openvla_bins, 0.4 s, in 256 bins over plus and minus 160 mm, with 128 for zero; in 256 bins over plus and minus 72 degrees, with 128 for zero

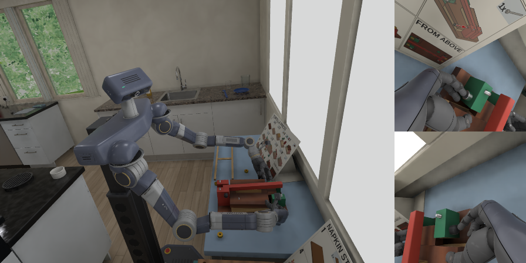R 364 348 1049, 1 -12 99, 92 38 4, 29, tips 15 13 125, 15 72 126, 6 44 74, -10 40 66, -21 40 59. L 382 262 1214, -8 61 -79, -63 -64 -44, 32, tips 15 -24 124, 24 -72 125, 6 -70 125, -10 -40 66, -21 -39 60. Base. Camera 887, -13 -89 -43

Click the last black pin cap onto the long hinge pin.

126 126 131 128 128 128 46 128 130 128 128 127 128 128 128 128 128 128 128 128 128 128 127 129 124 128 128 128 78 128 128 128 128 129 128 128 128 128 128 128 128 128 128 128 128 128 128
